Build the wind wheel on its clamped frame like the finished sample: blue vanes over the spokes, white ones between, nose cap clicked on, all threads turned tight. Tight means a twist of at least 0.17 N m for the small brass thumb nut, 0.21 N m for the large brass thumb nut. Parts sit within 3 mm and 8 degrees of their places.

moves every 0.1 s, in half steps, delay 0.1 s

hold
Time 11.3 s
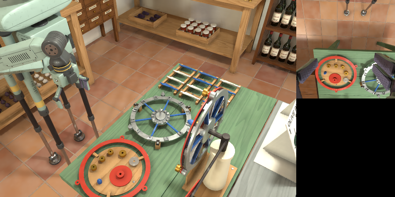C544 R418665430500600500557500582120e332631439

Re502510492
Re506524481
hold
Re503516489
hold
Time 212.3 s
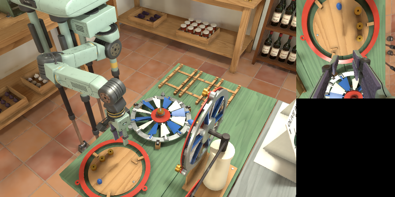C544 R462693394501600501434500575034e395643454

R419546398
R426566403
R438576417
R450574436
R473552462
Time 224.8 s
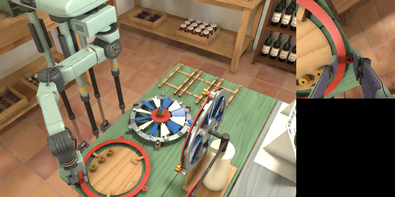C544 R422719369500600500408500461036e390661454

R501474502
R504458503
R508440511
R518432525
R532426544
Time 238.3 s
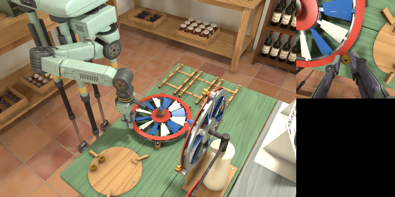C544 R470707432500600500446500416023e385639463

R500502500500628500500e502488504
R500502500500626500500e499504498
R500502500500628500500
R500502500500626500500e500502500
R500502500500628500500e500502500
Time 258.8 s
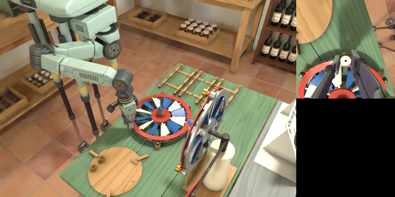C544 R470708432500600500456500590025e385637464

hold
R500500500500494500500
R500500500500466500500
R500500500500432500500
R500500500501404502500e494536489
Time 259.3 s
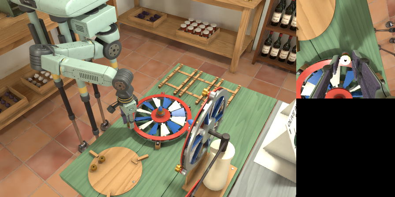C544 R470708432500600500437500578031e385639463

R500500500501388502500
R500500500500380500500
R500500500500378500500
R500502500500380500500
R500500500500380500500
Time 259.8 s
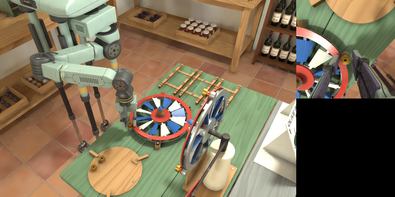C544 R470708432500600500400500496031e384646461

R500500500500380500500
R500500500500378500500
R500500500500380500500
R500500500500378500500
R500500500498380501500
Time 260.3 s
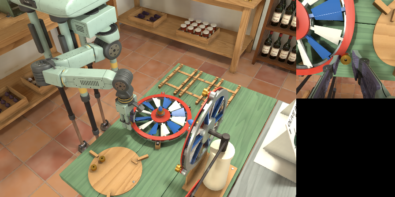C544 R470708432500600500456501410031e384653460

R500502500500380500500
R500500500500380500500
R500500500500380500500
R500500500500378500500
R500500500500380500500e498494501
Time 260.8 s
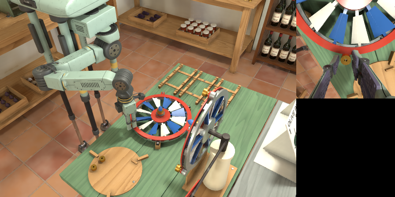C544 R470708432500600500557500418031e384659458

R500500500500380500500
R500500500498380501500
R500502500500380500500
R500500500500380500500e503490501
R500500500500380500500e500474504
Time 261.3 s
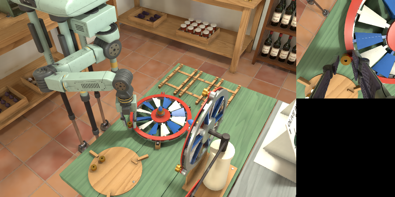C544 R470708432500600501598499521031e384660458

R500500500498382501500
R500500500500404500500
R500500500500430500482
R500500500500462500500
hold
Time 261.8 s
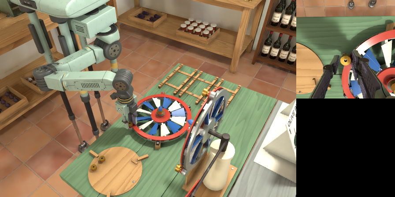C544 R470708432500600500557500582025e384660458

R500500500500498500500
hold
hold
hold
hold
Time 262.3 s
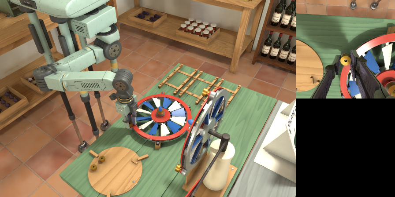C544 R470708432500600500556500583023e384660458

R500500500500536500500
R500500500500572500500
R500500500500600500500
R500500500500612500500
R500500500500620500500
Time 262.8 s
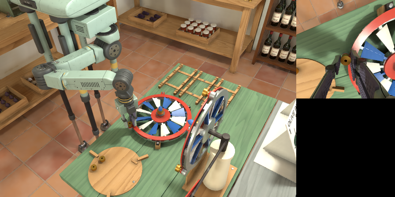C544 R470708433500600500594500534023e384657459

R500500500500622500500
R500500500500620500500
R500500500500618500500
R500500500500622500500
R500500500500620500500
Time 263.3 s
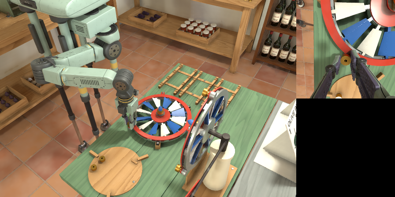C544 R470708433500600500575500434023e384650460

R500500500500620500500
R498500501500618500500
R498500501500618500500
R498500501500620500500
R498500501500620500500e504468507
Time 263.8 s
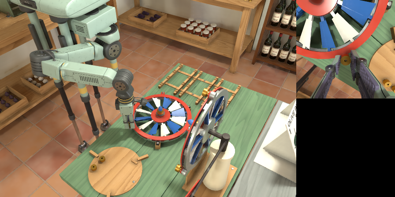C544 R470708432501600500490500400023e384643462

R498500501501622502500
R498500501501620502500e504496498
R498500501501622502500e500500500
R498500501500620500500e501496502
R499500503500616500500e497504499
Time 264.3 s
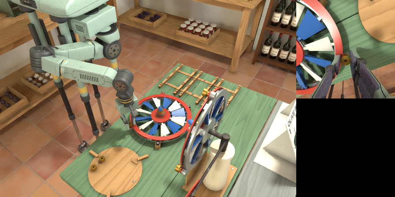C544 R470708432500600500408500461023e385639463

R499500503500608500500
R499500503502598499500e499496503
R499500503502584499500e496514497
R499500503500570500500
R499500503500556500500e502502499
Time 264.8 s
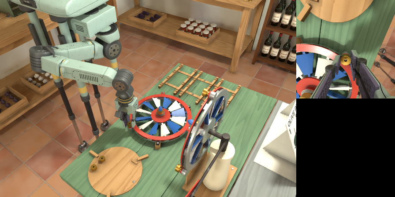C544 R470709432500600500413500550023e385639463

R498500501500544500500
R498500501503532501500
R498500501503524501500
R499500503500514500500
R499500503500506500500
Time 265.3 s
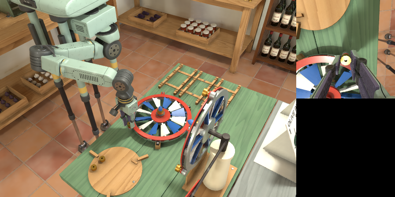C544 R470709432500600500429500570023e385638463

hold
hold
R499500503501500502510
R499500503501500502508
R501500502500500500500
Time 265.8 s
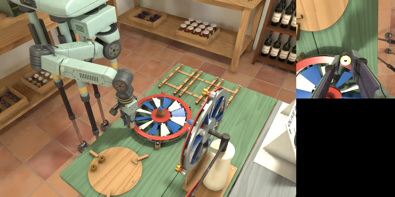C544 R470709433500600500430500571030e386637463

R500500500
hold
hold
hold
R500492500
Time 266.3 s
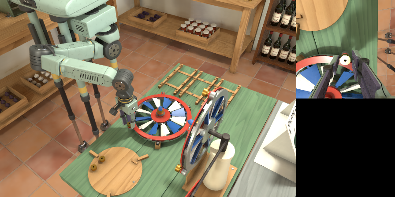C544 R470709433500600500430500571031e385638463

R499482498500498500500
R493464490500488500500
R484450479500472500500
R469452458500446500500
R456468442501424502507
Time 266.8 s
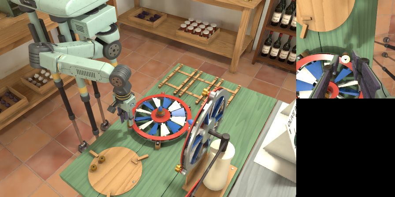C544 R468700430500600500421500561031e385636465

R446486429501408502500
R443496422500400500500
R441502423500398500500
R441508423498398501500
R441524423498396501500
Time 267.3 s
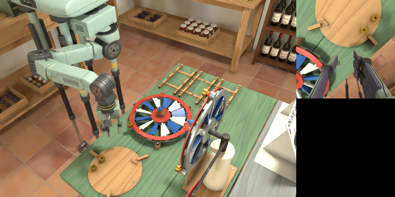C544 R452698409501600500404501473038e381646464

R445542427498404501500
R453558437498418501500
R465562451498436501500
R479548473498462501500
R492526489498484501500
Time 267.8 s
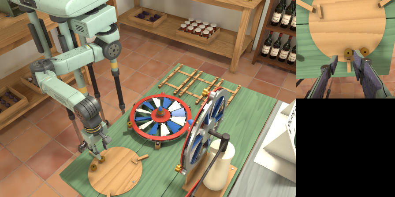C544 R441710395501600501439501421038e381657462

R498510496
R501504497498498501500
hold
hold
R500508500
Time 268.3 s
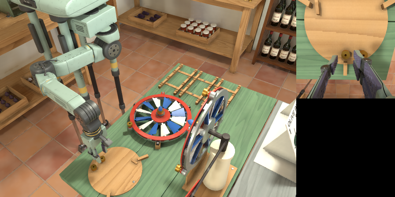C544 R441712395500600500441500419038e381657462

R502516499500502500500
R502526499
R502528499
R501524502
R500518500
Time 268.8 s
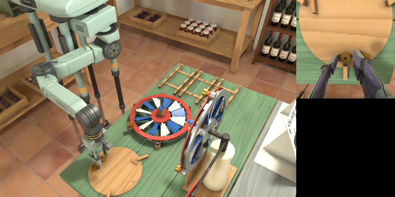C544 R441717395500600500440500420038e381659461

R500510500
R500506500500500500475
hold
R500502500
hold
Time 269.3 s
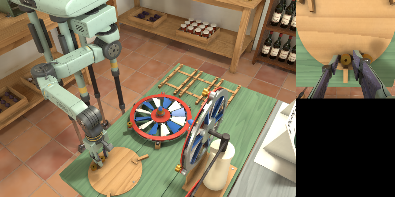C544 R441719395500600500440500420027e380661461

hold
hold
R500498500
R500490500
R505476502500496500500
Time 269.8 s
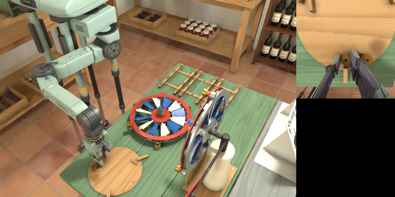C544 R441718395500600500440500420023e380660461

R519452506500480500500
R541430512500460500500
R568418521500434500500e536470474
R588418525501414502500
R605428530501400502500
